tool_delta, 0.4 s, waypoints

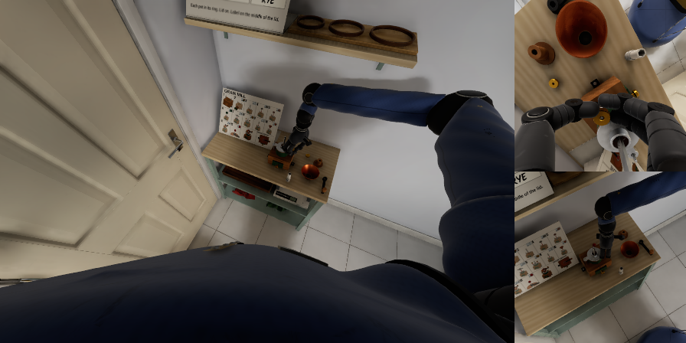R 211 797 622, -2 100 -1, -88 -2 -47, 6, tips 0 -13 154, 15 6 154, -15 26 162. Base. Camera 931, 0 85 52, 100 1 0

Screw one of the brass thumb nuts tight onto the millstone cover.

R486498500501499504501t500498500i500502500m500501500 B500500500
